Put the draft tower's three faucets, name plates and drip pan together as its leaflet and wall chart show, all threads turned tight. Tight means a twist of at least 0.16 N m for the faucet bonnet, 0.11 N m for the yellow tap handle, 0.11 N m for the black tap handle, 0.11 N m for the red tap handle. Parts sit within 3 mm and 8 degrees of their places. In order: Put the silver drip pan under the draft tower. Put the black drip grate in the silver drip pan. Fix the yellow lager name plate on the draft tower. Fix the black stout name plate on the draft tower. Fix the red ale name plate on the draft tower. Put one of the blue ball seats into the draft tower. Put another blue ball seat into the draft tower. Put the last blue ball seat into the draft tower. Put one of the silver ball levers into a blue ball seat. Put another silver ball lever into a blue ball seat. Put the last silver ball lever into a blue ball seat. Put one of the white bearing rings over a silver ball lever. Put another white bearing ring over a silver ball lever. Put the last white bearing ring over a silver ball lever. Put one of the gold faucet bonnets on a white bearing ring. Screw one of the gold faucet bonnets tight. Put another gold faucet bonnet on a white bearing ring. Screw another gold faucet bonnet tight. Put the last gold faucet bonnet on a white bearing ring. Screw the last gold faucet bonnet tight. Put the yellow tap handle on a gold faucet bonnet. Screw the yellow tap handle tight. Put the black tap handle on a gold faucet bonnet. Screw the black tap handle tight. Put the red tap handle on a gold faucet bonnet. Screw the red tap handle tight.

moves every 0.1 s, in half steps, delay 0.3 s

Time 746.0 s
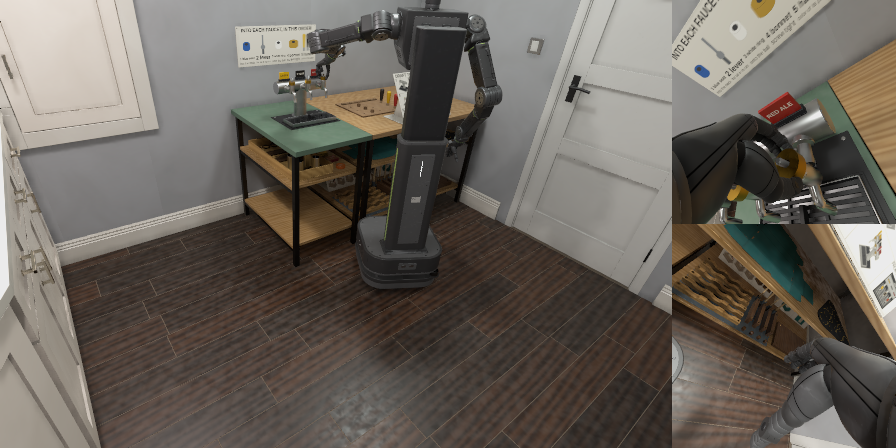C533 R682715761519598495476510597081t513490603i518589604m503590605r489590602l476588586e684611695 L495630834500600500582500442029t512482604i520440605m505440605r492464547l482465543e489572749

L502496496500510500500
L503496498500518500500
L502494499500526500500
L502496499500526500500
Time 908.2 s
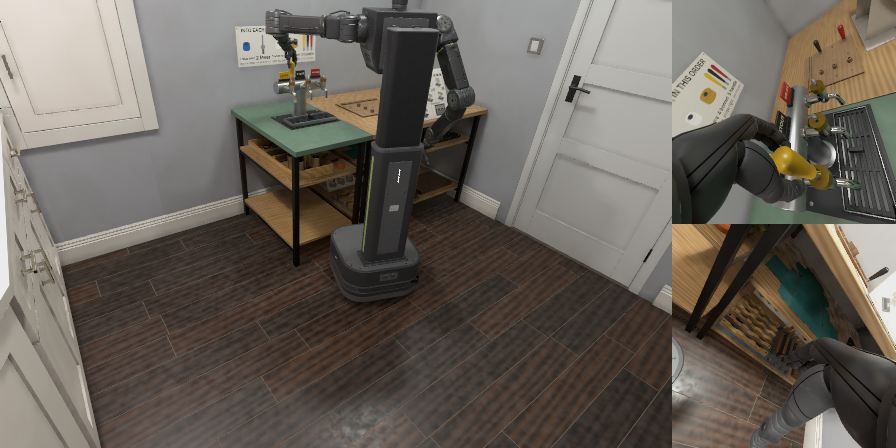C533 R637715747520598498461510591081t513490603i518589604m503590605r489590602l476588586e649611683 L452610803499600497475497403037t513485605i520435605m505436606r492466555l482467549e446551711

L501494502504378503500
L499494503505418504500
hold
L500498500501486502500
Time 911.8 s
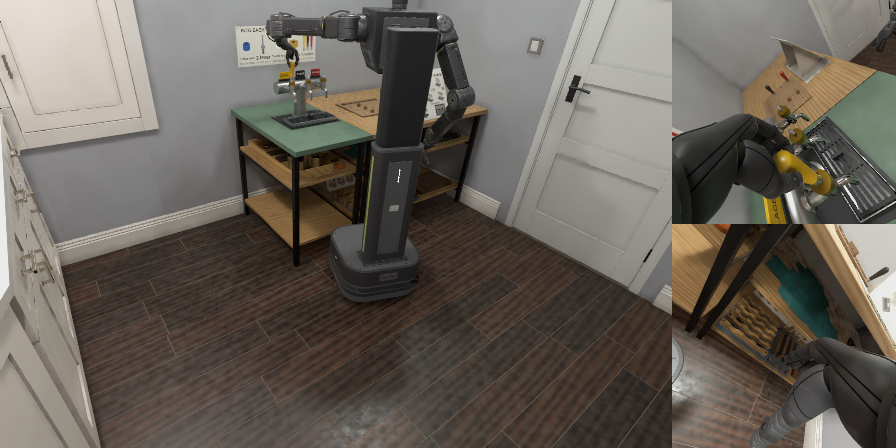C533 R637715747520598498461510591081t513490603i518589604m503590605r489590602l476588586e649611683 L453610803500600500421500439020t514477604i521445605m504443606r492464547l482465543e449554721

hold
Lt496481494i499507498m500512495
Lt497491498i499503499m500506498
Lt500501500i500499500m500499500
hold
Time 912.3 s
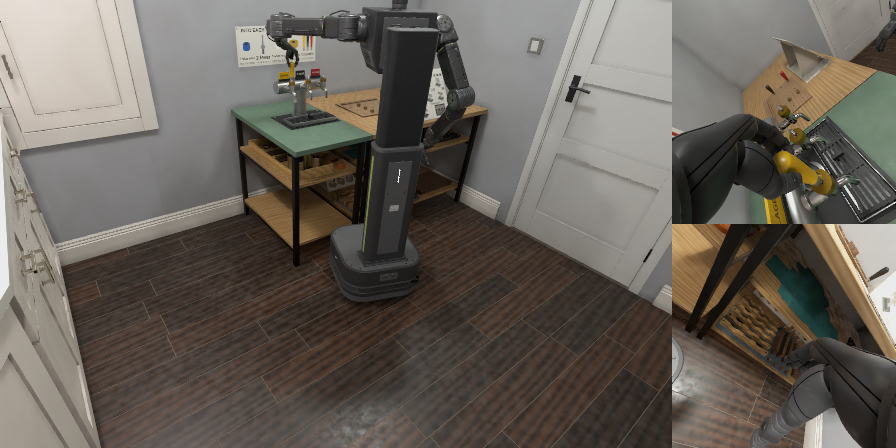C533 R637715748520598498461510591081t513490603i518589604m503590605r489590602l476588586e649611683 L453610803500600500421500438021t514478604i521445605m505443606r492464547l482465543e449554721

Lt499501500i500498500m500498500
Lt499502500i500497500m500498500
Lt499504500i500496500m500497500
Lt499506499i500494500m500494499r500500501l500500502
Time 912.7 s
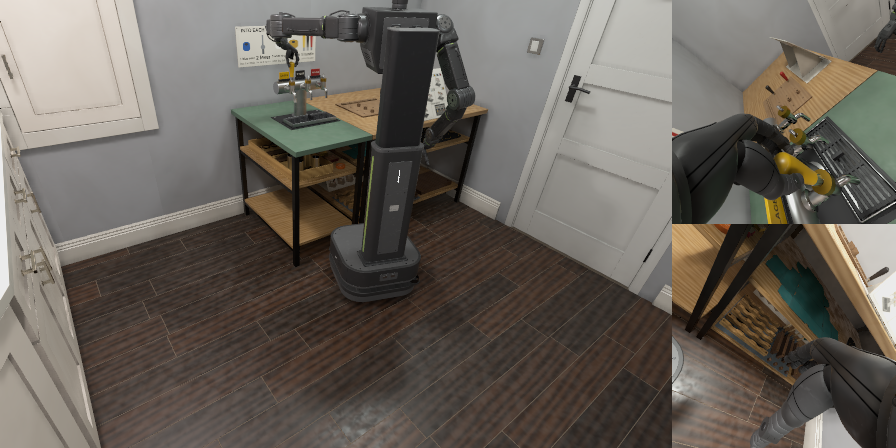C533 R637715747520598498461510591081t513490603i518589604m503590605r489590602l476588586e649611683 L453610803500600500421500439025t515480605i520444605m505441606r492464547l482465543e449554721

Lt499504500i500495500m500496499r500502505l500501503
Lr500500504l501502505
Lr500501503l500501503
L501498497500468500500r500500502l500500502e489488474
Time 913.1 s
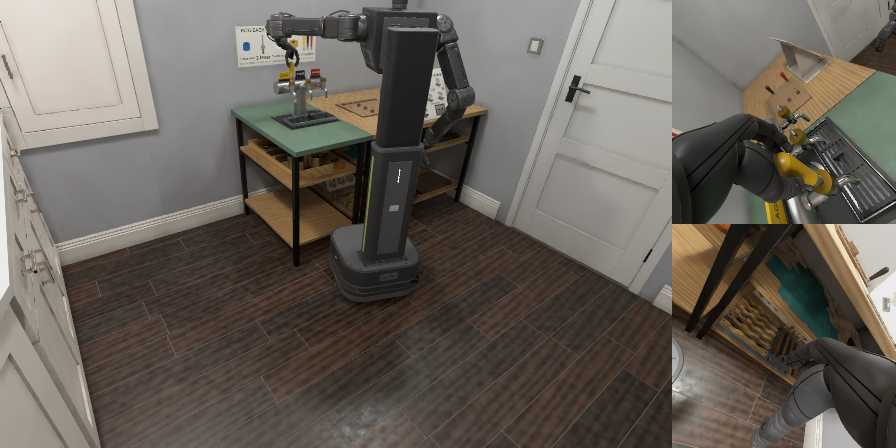C533 R637715748520598498461510591081t513490603i518589604m503590605r489590602l476588586e649611683 L453610803500600500421500439035t514485604i520438605m505436605r492465549l482466544e449554721

L499500498498422501500i499499500l500500501
L500498496498388501500r500500502l500500501
L503496496503378501500l500500501
L505496497504380500500r500500502l500500501e488466456
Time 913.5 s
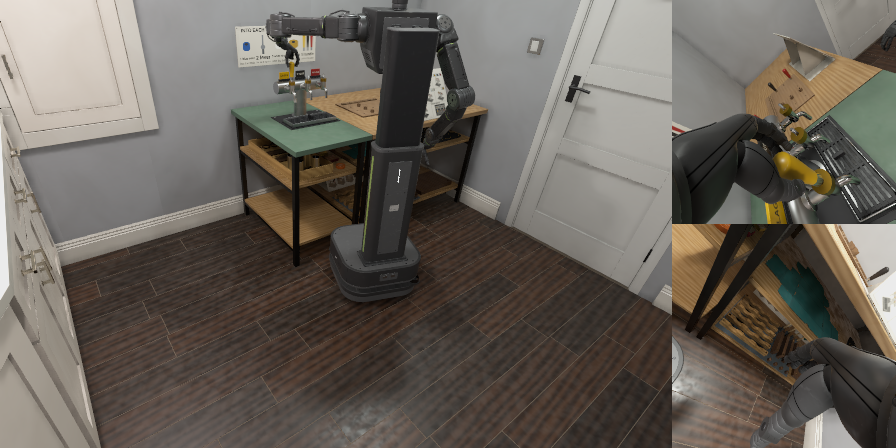C533 R637715748520598498461510591081t513490603i518589604m503590605r489590602l476588586e649611683 L452610804500600499427499432037t513485605i520437605m505436605r492466552l482467548e449554720

L507496501504382500500l501500502
L507496501504382500500
L504496503503376501500
L502494504504372503500e514492549
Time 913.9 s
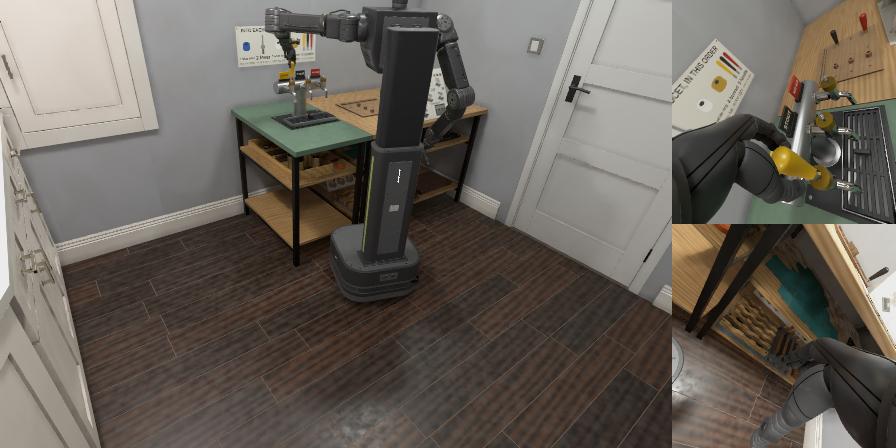C533 R637715747520598498461510591081t513490603i518589604m503590605r489590602l476588586e649611683 L452610803500600498496498400037t513485605i519436605m505436605r492466555l482467549e445548709

L499494503505402504500
L501494502505444504500
hold
hold
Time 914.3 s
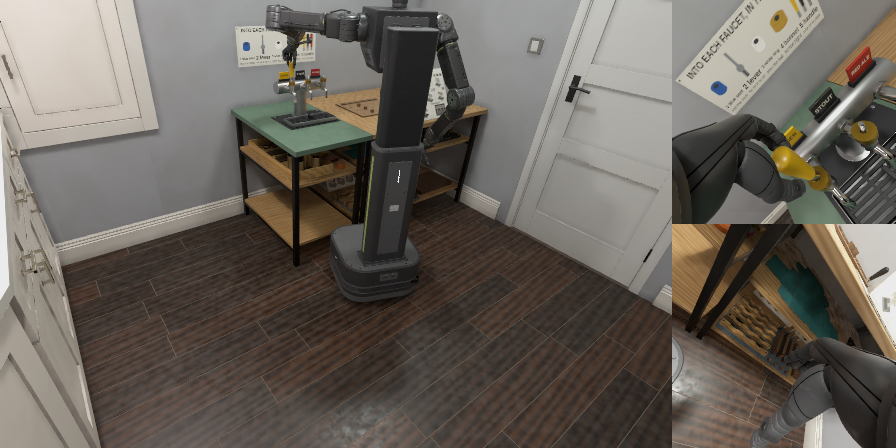C533 R637715748520598498461510591081t513490603i518589604m503590605r489590602l476588586e649611683 L452610803501600499561499421037t513485605i519436605m505436605r492466555l482467550e447546714

hold
hold
hold
hold
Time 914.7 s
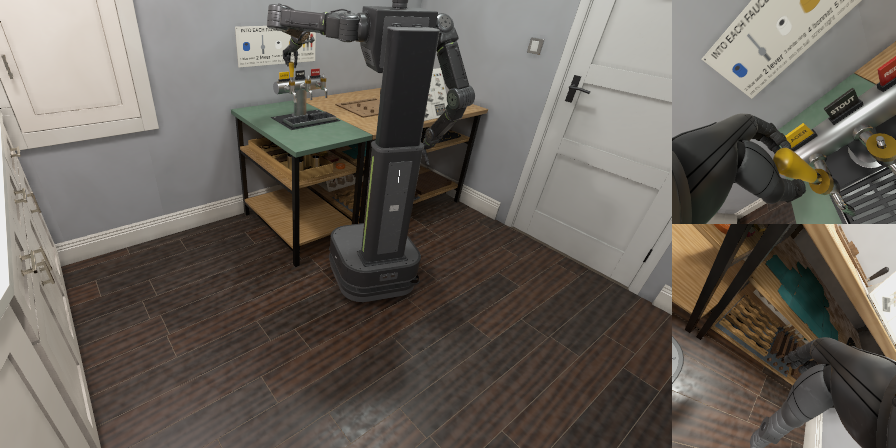C533 R637715748520598498461510591081t513490603i518589604m503590605r489590602l476588586e649611683 L452610803500600500568500427037t513485605i519436605m505436605r492466555l482467550e447546715

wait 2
L500498500t499495500i500504500m500505500
L501498502
L501498502t500495500i500504500m500505500
Lt500495500i500504500m500505500
Lt500496500i500504500m500505500
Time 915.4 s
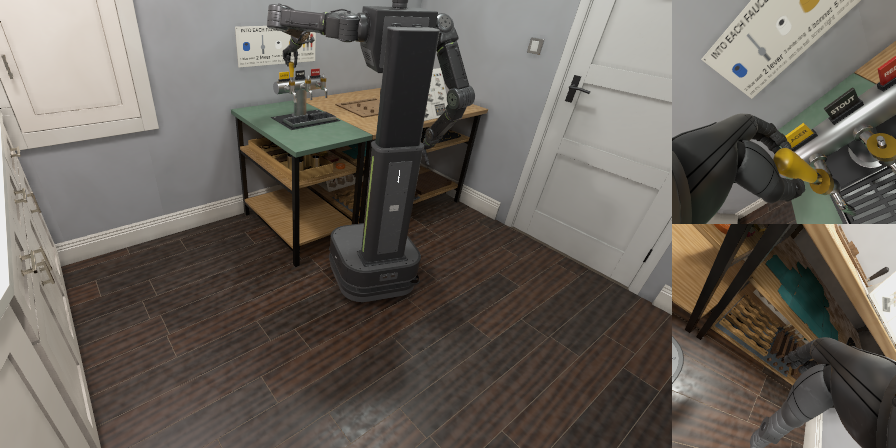C533 R637715748520598498461510591081t513490603i518589604m503590605r490590602l476588586e649611683 L452610804500600500568500427032t513483605i519438605m505438605r492466555l482467550e447546716

Lt500500499i500504500m500501500
Li500501501
Lt501488497i500503499m500505498l500500499
Lt502477493i499508497m500510496r500500498l500500498
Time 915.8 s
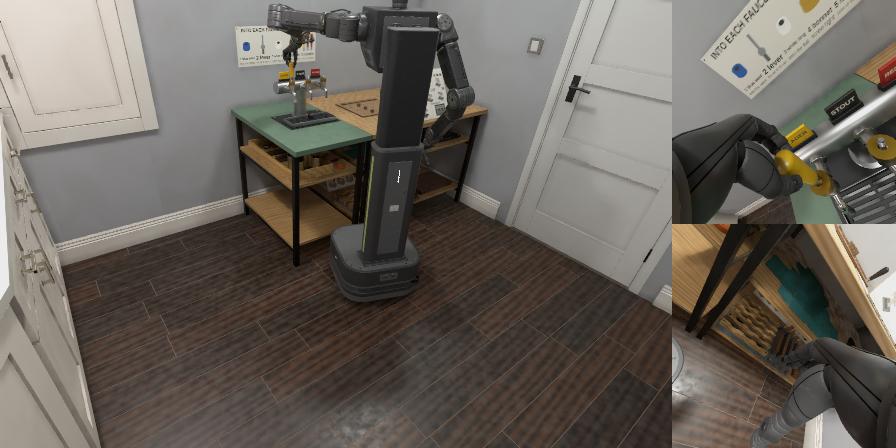C533 R637715748520598498461510591081t513490603i518589604m503590605r489590602l476588586e649611683 L452610804500600500568500427025t513480605i520442605m505443606r492466555l482467550e447546716

L502498499500506500500t503471489i499512495m499514494
L502498499500544500500t503473490i498513496m499515494r500500498l500500498
L504498498499584498500r500500498l501500498
L503500496499614498500t502474490r500500498
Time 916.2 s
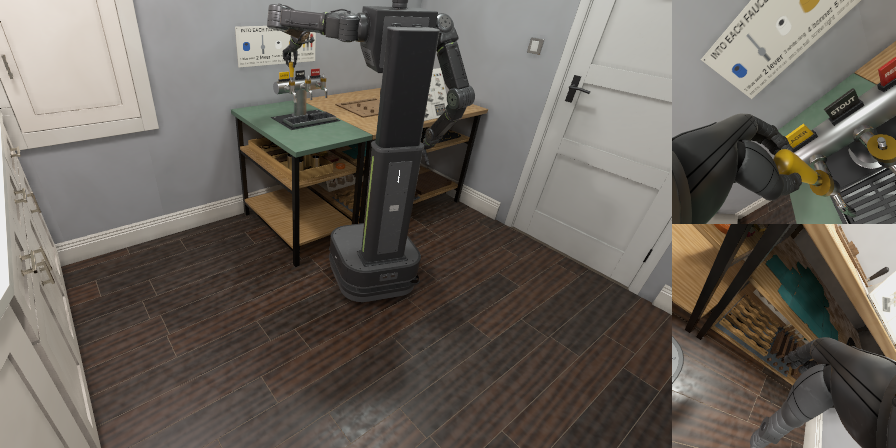C533 R637715748520598498461510591081t513490603i518589604m503590605r489590602l476588586e649611683 L452610804500600500568500427022t513477604i520443605m505443605r492466554l482467549e447546716

L501500497500622500500t499474490m501513495r500500498l500500498
L499500498503622501500
L501498502504620500500t491474490i500514496m501510496r500500498l500500498
L504498503505600497500t488475490r499500498
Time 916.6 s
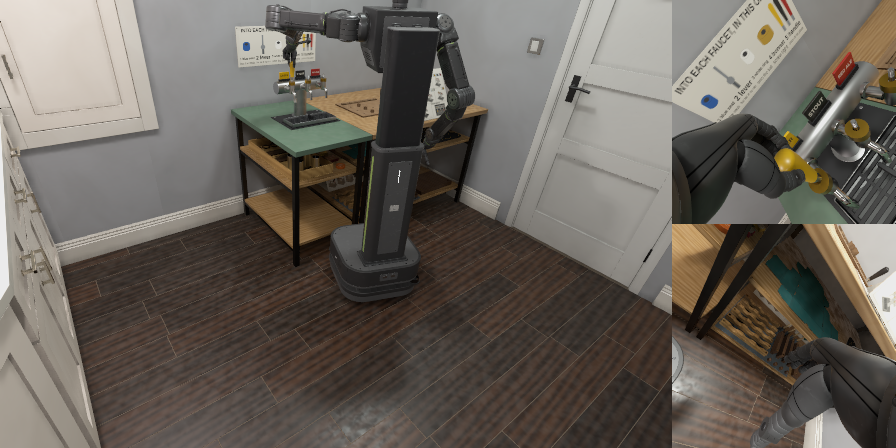C533 R637715747520598498461510591081t513490603i518589604m503590605r489590602l476588586e649611683 L453610804501600498527498404020t520477604i519443605m504446604r492466552l483467547e446547711

L505498502505564497500t484476490i500516495r499500498l500499498
Lt481477490r500499498
L503498496t482477490i498512496m501511495
Li499505498m500514493r500499499l500499499
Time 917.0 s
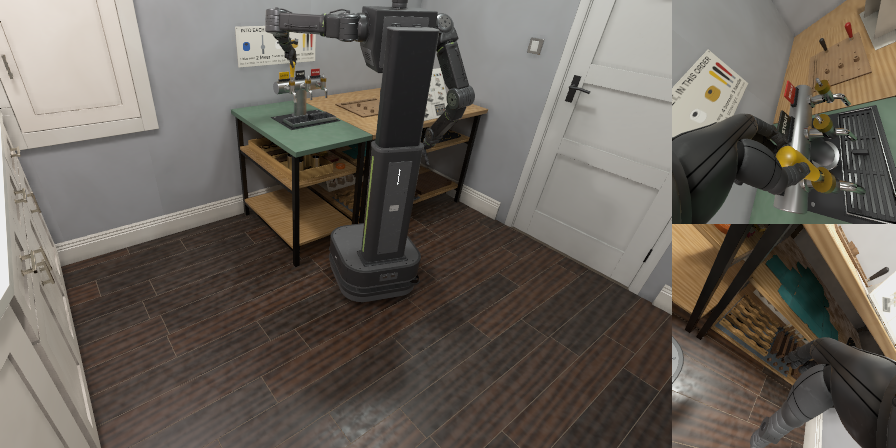C533 R637715748520598498461510591081t513490603i518589604m503590605r489590602l476588586e649611683 L452610804500600499462499408017t525474603i520444605m504446605r492466549l482466544e446550712

Lt489479491i500501500m500516493
hold
Lt496485494m500512495r500499499
Lt497495499m499504499r500499500
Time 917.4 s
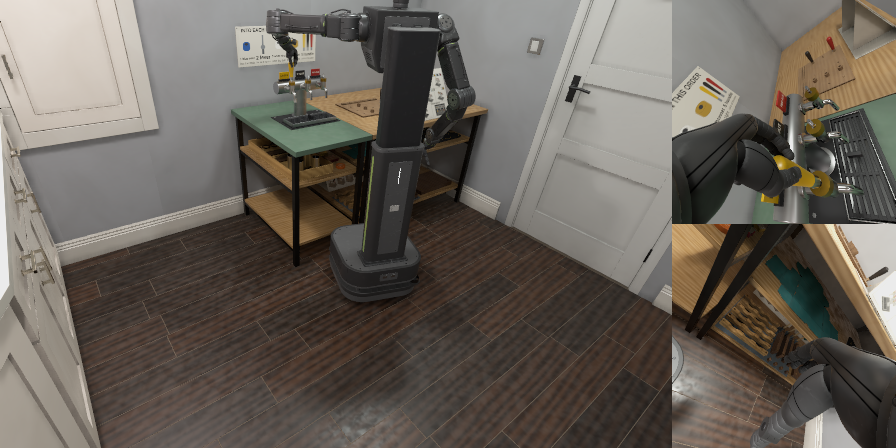C533 R637715747520598498461510591081t513490603i518589604m503590605r489590602l476588586e649611683 L453610803500600500458500409012t516472603i519452602m505443605r492465548l482465543e446551712

Lt499500500m499500500r500501500
Lt498501500i500499500m499499500r500501501
Lt498501500i500498500m500498500
Lt497502500i500497500m500497500
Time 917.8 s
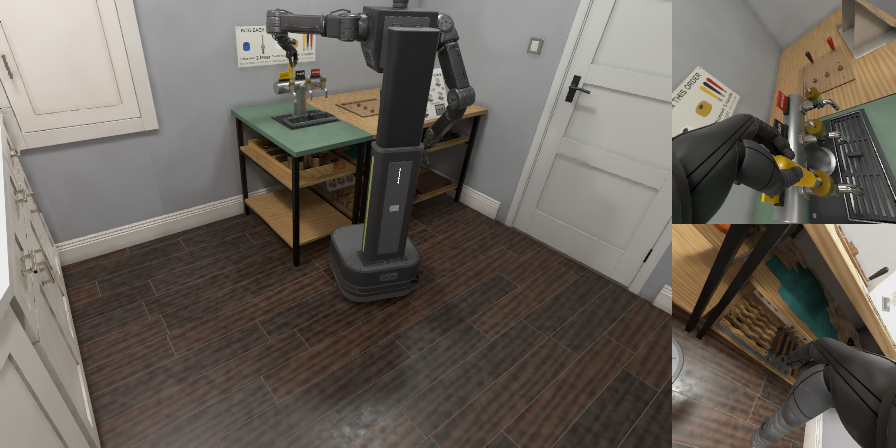C533 R637715747520598498461510591081t513490603i518589604m503590605r489590602l476588586e649611683 L453610804500600500458500409014t518474604i520451603m505443605r492464547l482465543e446551712

Lt496507500i500493501m500494500r500500501l500500501
Lt494510500i500487502r500500503l500501503
Lt493510500i500487502r500501503l501502504
Li500493501m501499500l500501503
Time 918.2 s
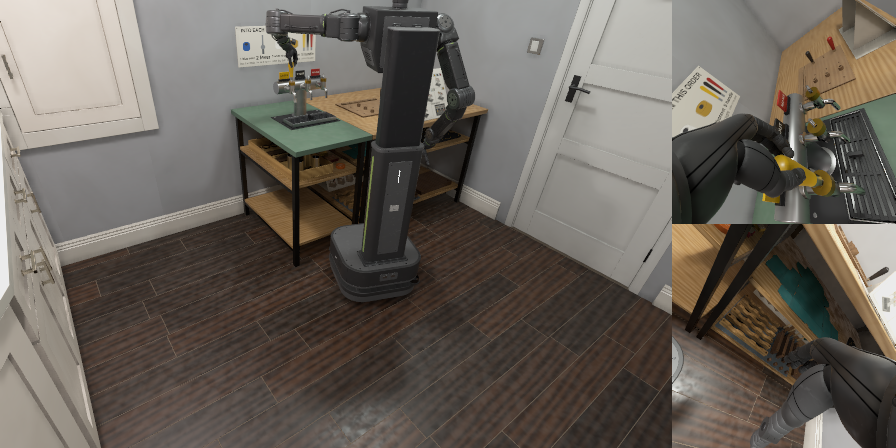C533 R637715747520598498461510591081t513490603i518589604m503590605r489590602l476588586e649611683 L453610804500600500458500409020t519477604i520448603m505440605r492465548l482465543e446551712

Lt499501500i500499500r500502503
Li500501500l500500501
Lr500500502l500500501
Lr500499503l501501503
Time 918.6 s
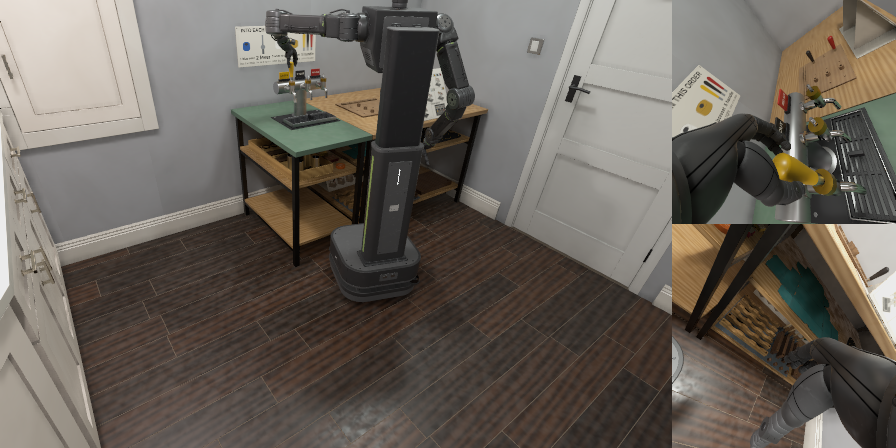C533 R637715748520598498461510591081t513490603i518589604m503590605r489590602l476588586e649611683 L452610804500600500458500409039t512487604i520436605m505436605r492467552l482466547e446551712

L502498499500494500500r500500501l500500501e497492499
L501498497498460501500r500500501l500500501e498478488
L502498495498424501500l500500501
L503496494498396501500r500499501
L506496494502386499500
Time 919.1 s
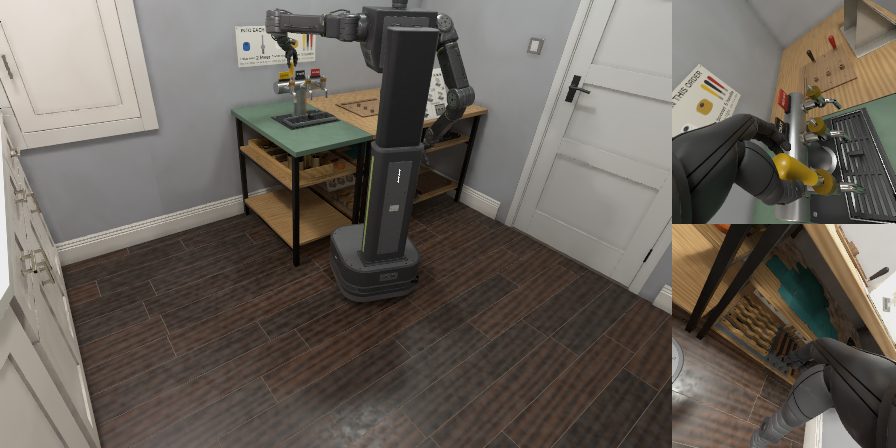C533 R637715747520598498461510591081t513490603i518589604m503590605r489590602l476588586e649611683 L452610804500600499464499407037t512486604i520436605m506436605r492467555l482467549e446549712

L506494499504406500500
L504496503505442502500
L501496502
hold
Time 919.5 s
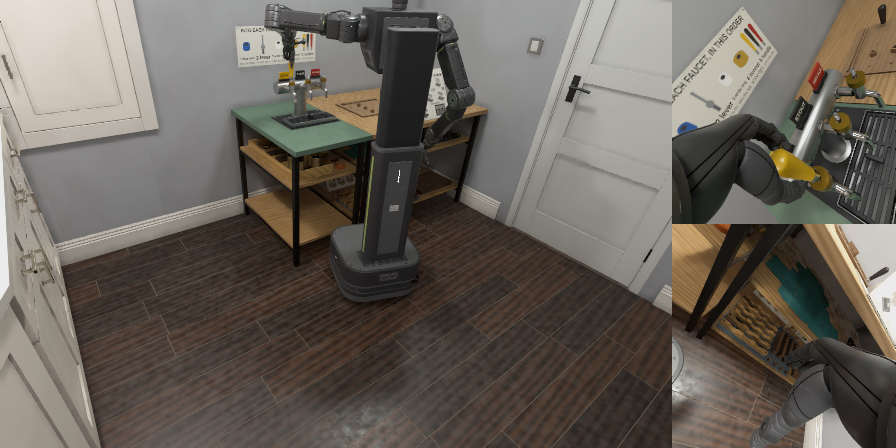C533 R637715747520598498461510591081t513490603i518589604m503590605r489590602l476588586e649611683 L452610803501600498516498401037t512486604i520436605m506436605r492466556l482467550e445546709

hold
hold
L500498500t500497500i500503500m500504500
L498498501t500495500i500504500m500505500
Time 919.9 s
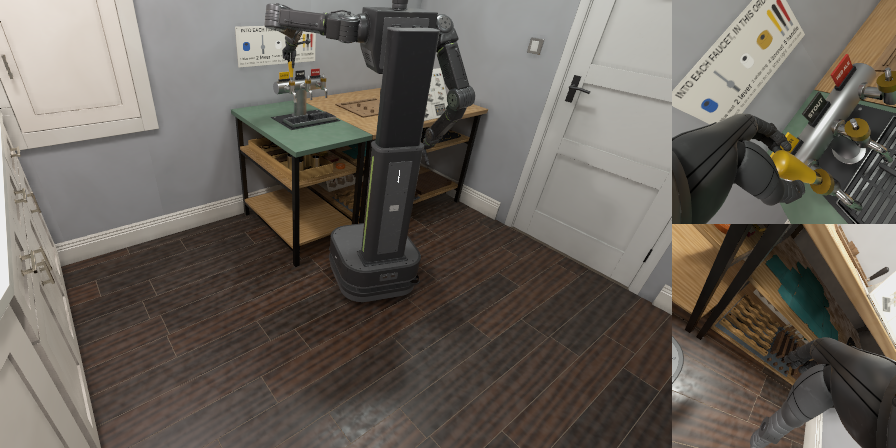C533 R637715748520598498461510591081t513490603i518589604m503590605r489590602l476588586e649611683 L452610804500600500533500406037t512486604i520436605m506436605r492466556l482467550e446545710

L498498501i500505500m500505500
Lt500496500i500504500m500505500
Lt500497500i500504500m500506500
Lt500497500i500504500
Lt500501500i500504500m500500499
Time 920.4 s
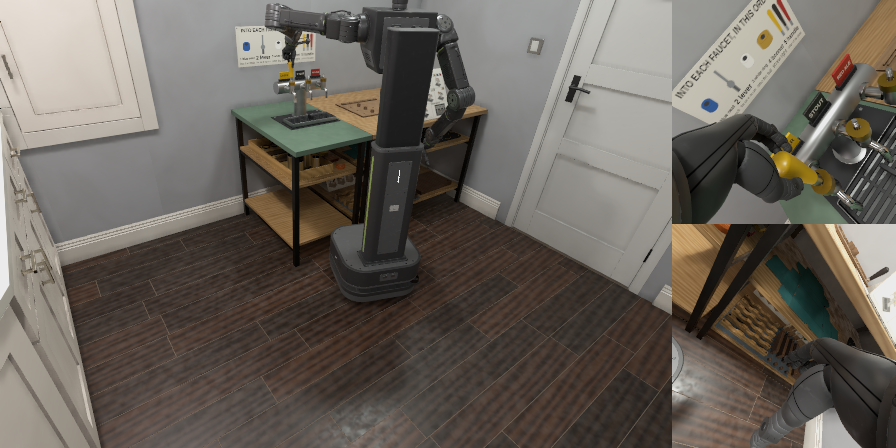C533 R637715748520598498461510591081t513490603i518589604m503590605r489590602l476588586e649611683 L452610804500600500533500406028t513481604i520441605m506441605r492466556l482467550e446545710

Li500504500
Lt500501500i500505500
L502498499500506500500t500498500i500500499m500501500
L501500497499538498500t501489498i499503499m499505499r500500499l501500499
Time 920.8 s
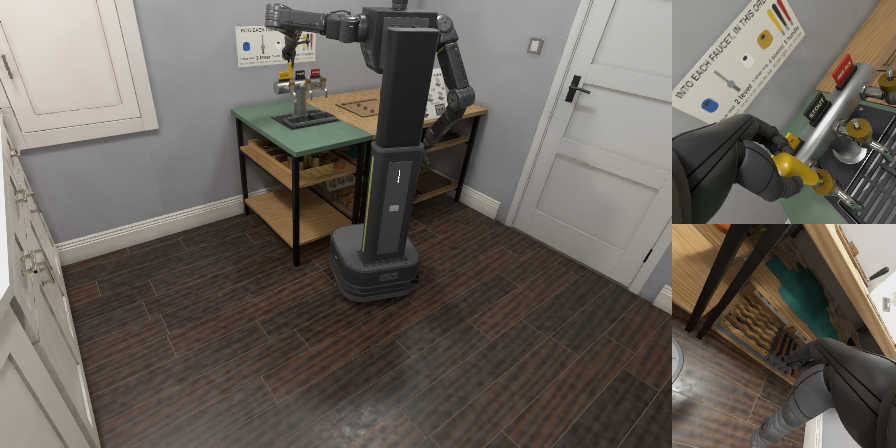C533 R637715747520598498461510591081t513490603i518589604m503590605r489590602l476588586e649611683 L452610804500600500533500406025t513482604i520445605m506443606r492466556l482467550e446545710

L503500496497576499500t501484496i499504498m499507498r500500497l501500498
L502498499500578500500i499506499
L500496500504552500500t500484496i499508498m500508497l500500498
Lt498482495i499509497m500509497r500500498l500500498
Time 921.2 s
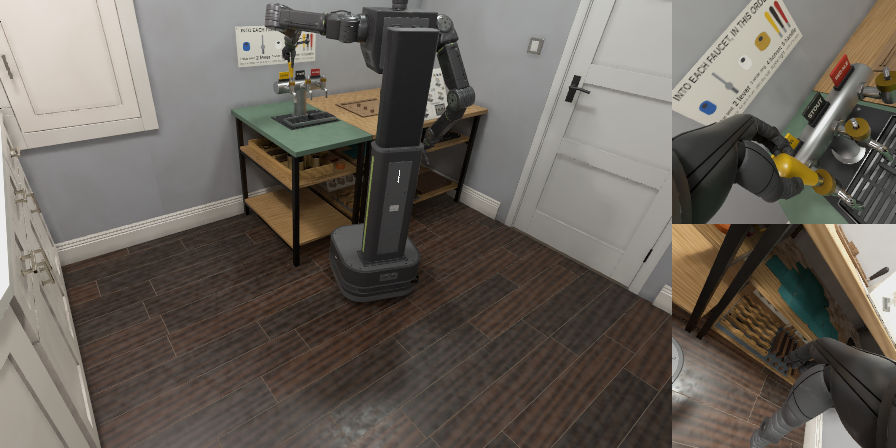C533 R637715748520598498461510591081t513490603i518589604m503590605r490590602l476588586e649611683 L452610804500600499527499404024t513481604i520446605m505444605r492466555l482467550e446545710

L502496499502508499500t497481494i499510496m500509496r500500498
Lt497478493i499511496m500511496r500500498l500500498e502490504
Lt497475491i498511496m500512495r500500498
Lt497475491r500500498l500499498
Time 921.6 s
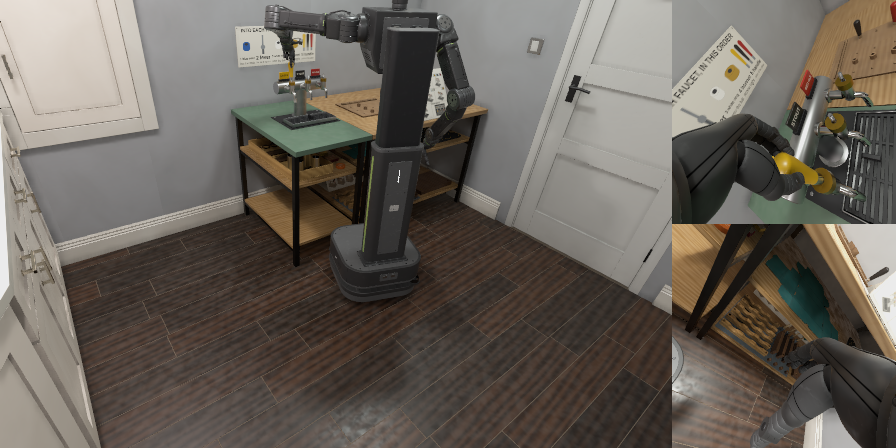C533 R637715748520598498461510591081t513490603i518589604m503590605r489590602l476588586e649611683 L452610804500600500493500400020t516479604i520447605m504445605r492466552l482467547e445547709

Lt496475491r500500498
Lm501513494r500499498l500499498
L502498499500508500500
L501498497498542501500
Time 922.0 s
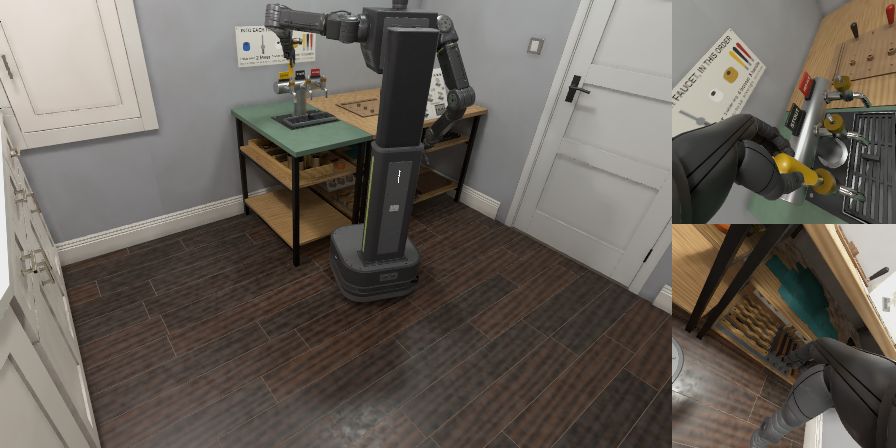C533 R637715747520598498461510591081t513490603i518589604m503590605r490590602l476588586e649611683 L452610804500600500492500400019t516478604i520448604m504445605r492466550l482467545e446546710

Re498500501 L501498497498578501500e504536520
L502498499502578499500t495475491r499499499l500499499
L500498500504552498500t492475490m499512495
L498498501
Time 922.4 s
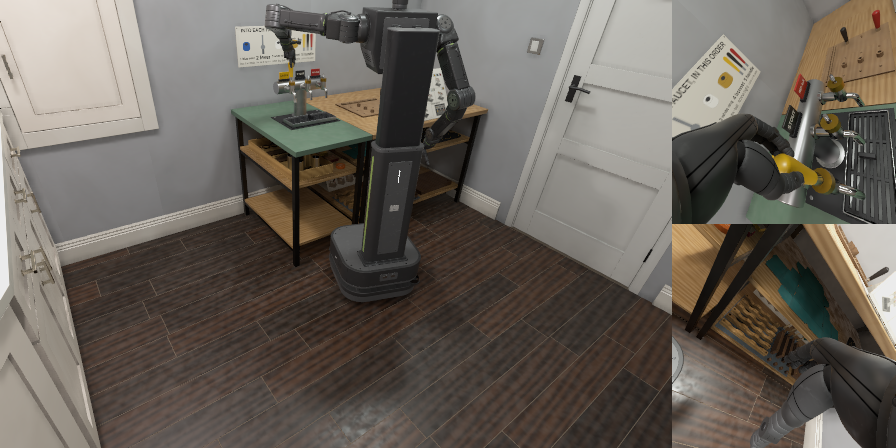C533 R637715747520598498461510591081t513490603i518589604m503590605r489590602l476588586e649611683 L452610804500600499480499402019t517478604i519448604m505445605r492465548l482466543e446546710

hold
Lt490478491i499506498m500513494r500499500
hold
Lt495486496i500504499m500509497
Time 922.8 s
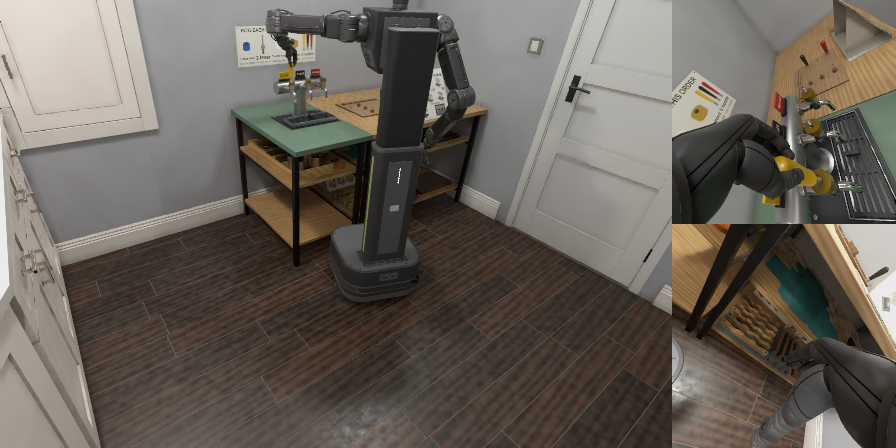C533 R637715747520598498461510591081t513490603i518589604m503590605r489590602l476588586e649611683 L452610803500600500453500412014t518475604i519451604m504445604r491465547l482465543e446551713

Lt498496499i500501499m500502499r500501500
Lt500501500i500499500m500499500
Li500498500m500498500
Lt499501500i500498500m500498500
Lt498502500i499498500m500498500
Lt496506500i500492500m500493500r500500502l500500501
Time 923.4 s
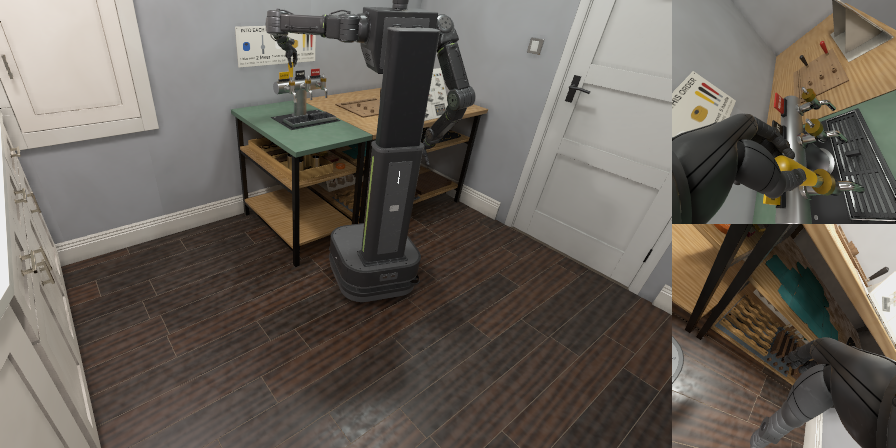C533 R637715747520598498461510591081t513490603i518589604m503590605r489590602l476588586e649611683 L452610804500600500452500412019t520478604i520449604m504444605r492465547l482465543e446551713

Lt494508500i500488501r500502503l501503503
Lt493507500i500488501m501495500r500501505l500501503
Lt496503500i500495501l501502503
Lr500500502l500500504
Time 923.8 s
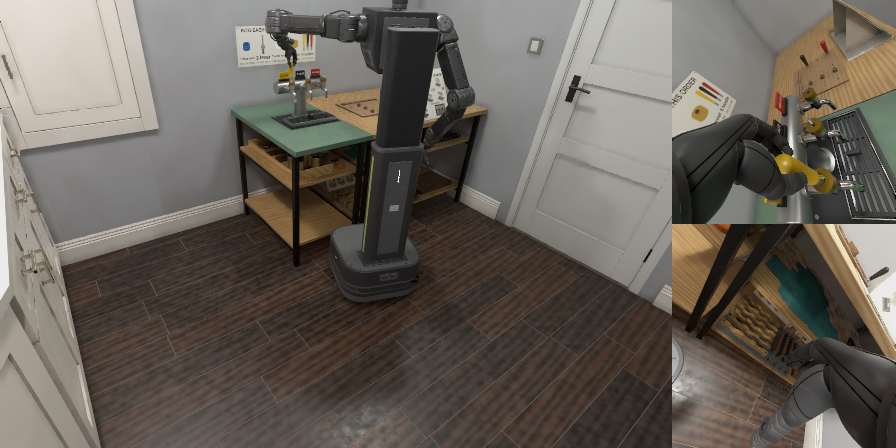C533 R637715747520598498461510591081t513490603i518589604m503590605r489590602l476588586e649611683 L452610804500600500452500412028t518482604i519444604m504439605r492465548l482465543e446551713

Lt500499500r500500502
L503498496500488500500
L503500496498454501500r500500502l500500501
L503500496498418501500r500500502
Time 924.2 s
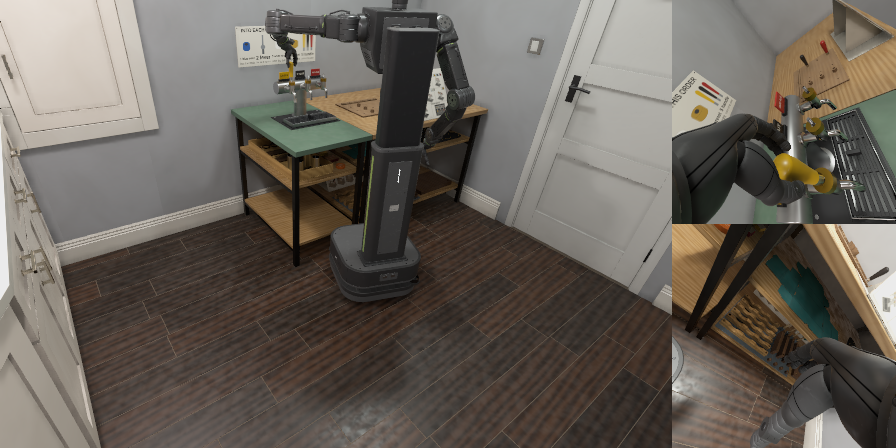C533 R637715748520598498461510591081t513490603i518589604m503590605r489590602l476588586e649611683 L452610804500600500452500412038t513486604i519436605m505436605r492466553l482467548e446551713

L506496494500394500500
L509496495503386501500l501500501
L506494499504400500500
L504494503505434502500
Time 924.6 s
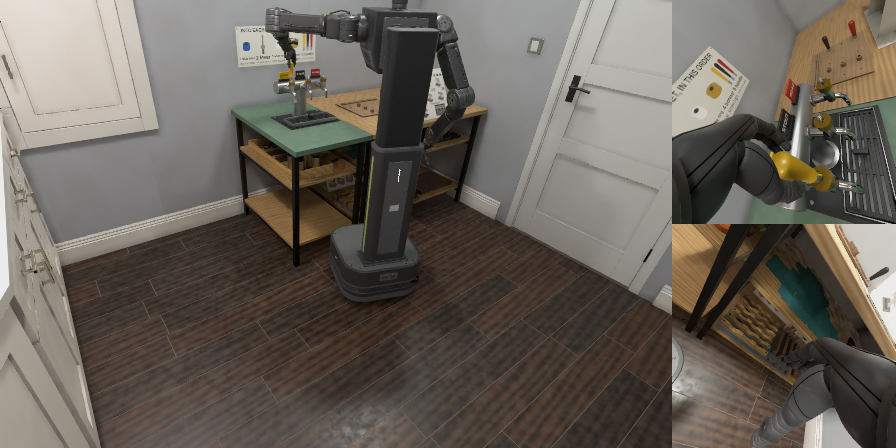C533 R637715748520598498461510591081t513490603i518589604m503590605r489590602l476588586e649611683 L451611804500600498480498402037t513486604i519436605m505436605r492466555l482467549e446549711

hold
hold
L501498497
hold
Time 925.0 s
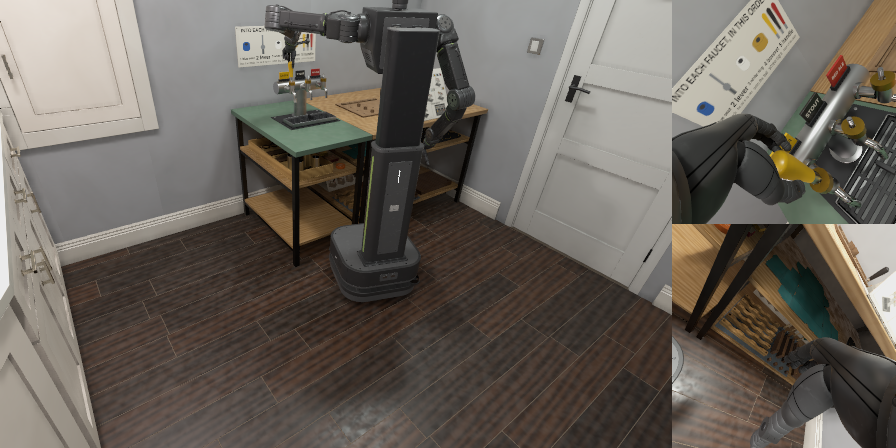C533 R637715747520598498461510591081t513490603i518589604m503590605r489590602l476588586e649611683 L452610803500600500531500405037t513486604i519436605m505436605r492466555l482467550e445547710

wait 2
L500498500t500495500i500505500m500504500
L496498500
L496498500i500505500m500504500
Lt500496500i500505500m500504500
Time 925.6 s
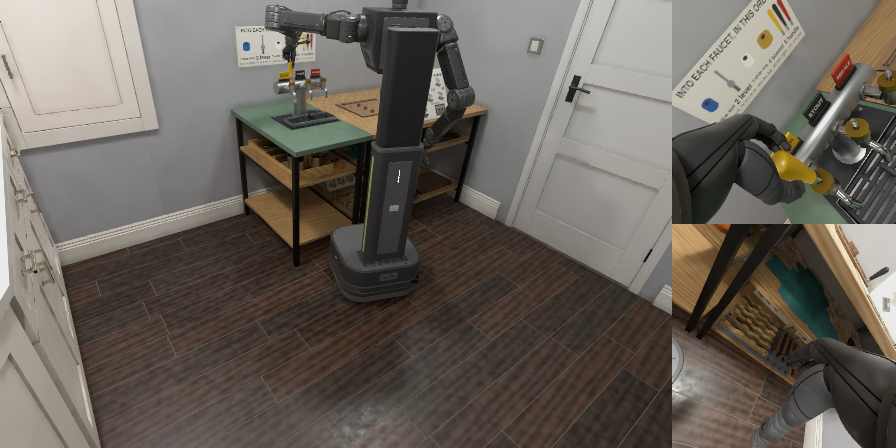C533 R637715747520598498461510591081t513490603i518589604m503590605r489590602l476588586e649611683 L452610803500600500533500406037t513486604i519436605m505436605r492466555l482467550e445547710

Li500505500m500504500
Lt500497500i500505500m500504500
Lt500499500i500501500m500499500
Lt501489497i500505498m500503498r500500499l500500499
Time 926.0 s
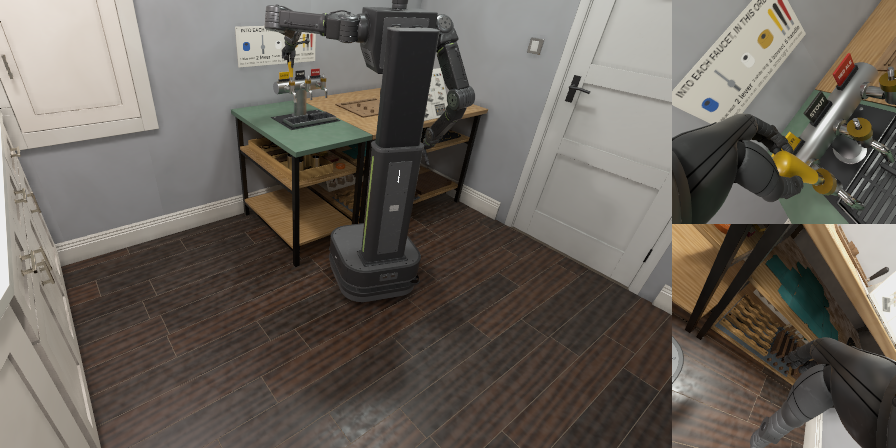C533 R637715748520598498461510591081t513490603i518589604m503590605r489590602l476588586e649611683 L451610804500600500533500406027t513481604i519442605m505441605r492466555l482467550e446547710

Lt502478493i499509497m500508497r500500497l500500498
L502500499500508500500t503472490i498513496m499512496
L504500498498540501500t502475491i498513496m499512496l500500498
L503500496497578499500t502474490i498515495m499513495r500500498l500500498
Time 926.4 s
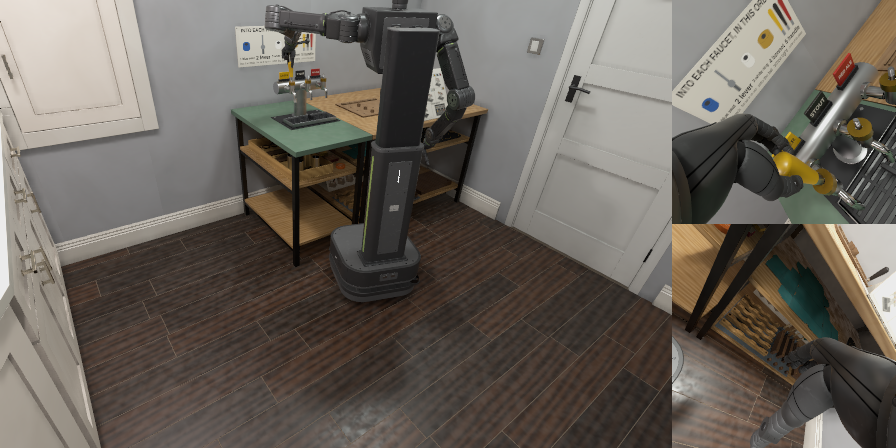C533 R637715748520598498461510591081t513490603i518589604m503590605r489590602l476588586e649611683 L451610804500600500533500406024t513480604i520444605m505442605r492466555l482467550e446547710

L502498499502578499500r500500498
L500498500504552498500i498514495r500500498l501499498
Lt498475490m501511496r500500498
hold
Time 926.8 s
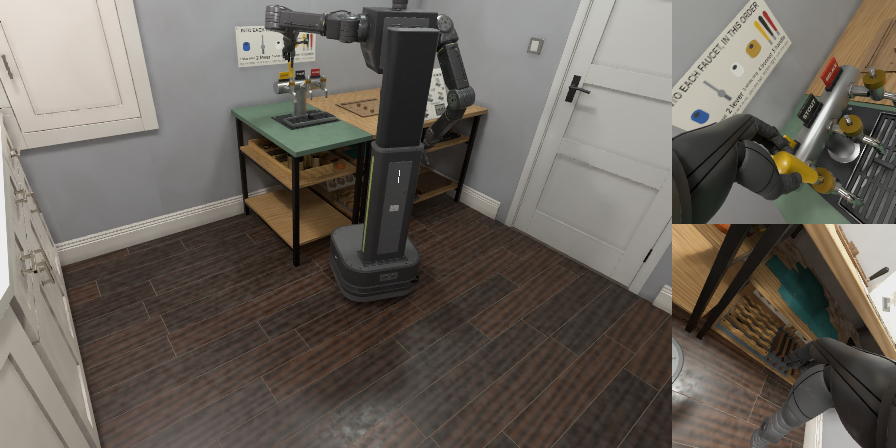C533 R637715747520598498461510591081t513490603i518589604m503590605r489590602l476588586e649611683 L452610804500600498514498401020t514477604i520445605m504443604r492466552l482467547e445547709

L502498499t495475490r500500498l500500498
hold
Lt494475490r500499498
L501498497500512500500
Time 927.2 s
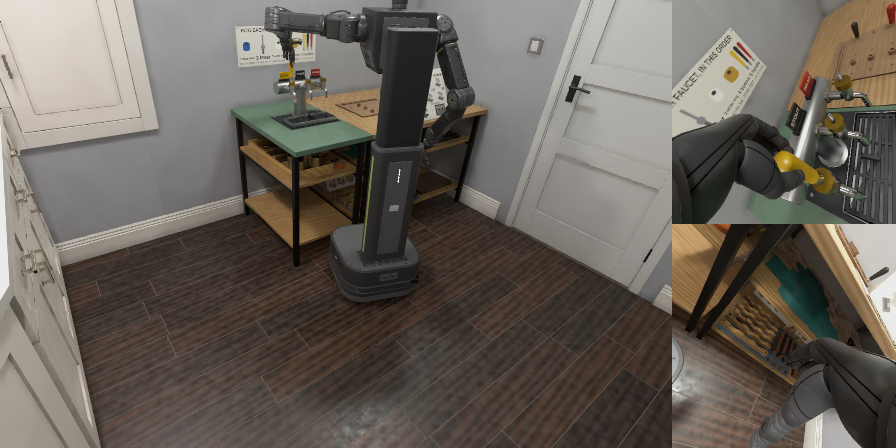C533 R637715747520598498461510591081t513490603i518589604m503590605r489590602l476588586e649611683 L451610804501600500492500400019t518477604i520445605m504445604r492466550l483466545e445548709

L501500497498548501500t493475490l500499499
L501498497500582500500
L502498499502576499500t491475490r499499499
L501498502504548498500
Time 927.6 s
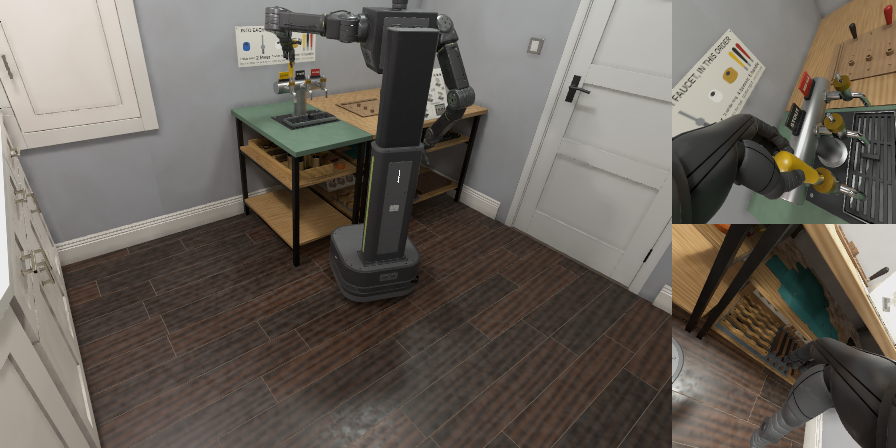C533 R637715747520598498461510591081t513490603i518589604m503590605r489590602l476588586e649611683 L451610804500600499484499401019t518477604i520445605m504445604r492466548l482466543e445548709

Lt490477490i499509497m501512495
hold
hold
Lt489478490i499505498r500499500
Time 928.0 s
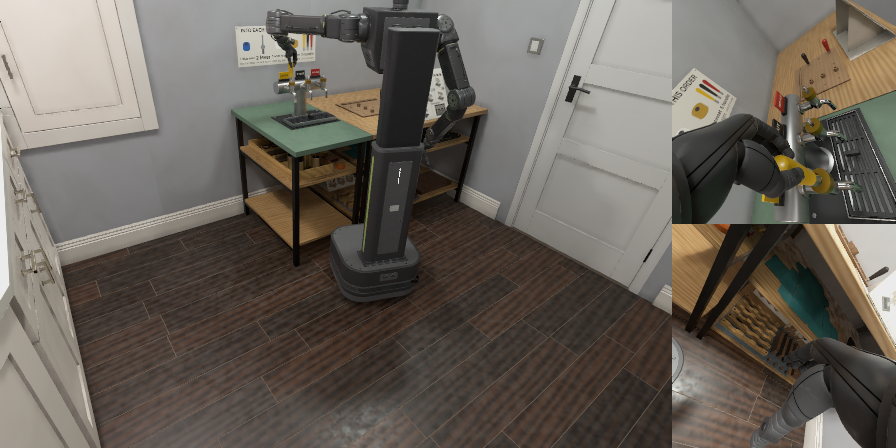C533 R637715747520598498461510591081t513490603i518589604m503590605r489590602l476588586e649611683 L452610803500600499453500412014t518474603i519451604m505444604r491465547l482465543e446551712

Lt495488496i499503499m499507498
Lt499499500i500501500m500501500r500501500
Lt500501500i500499500m500499500r500501500
Lt499501500i500499500m500499500
Lt498501500i500498500m500498500
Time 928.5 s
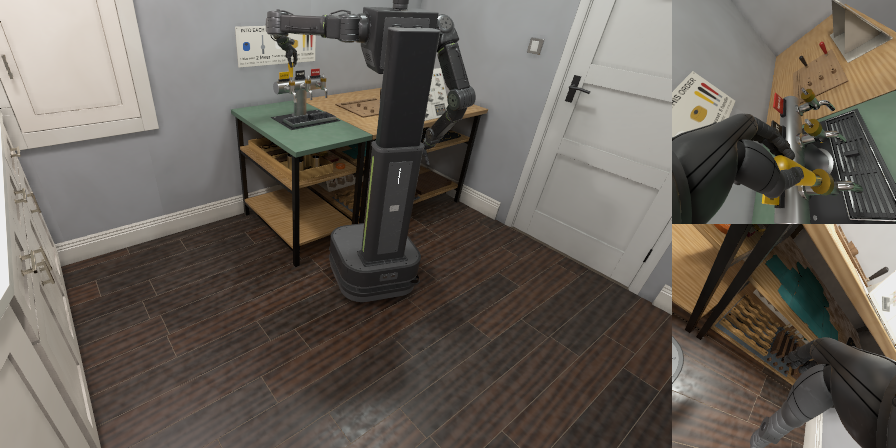C533 R637715747520598498461510591081t513490603i518589604m503590605r489590602l476588586e649611683 L452610803501600500452500412014t519474603i519451604m506444605r491464547l482465543e446551713

Lt498502500i500498500m500497500
Lt495508500i500491500m500493500r500500502l500501502
Lt493509500i500488500r500501505l500502505
Lt492509500i499489500m499497500r500501504l500501503
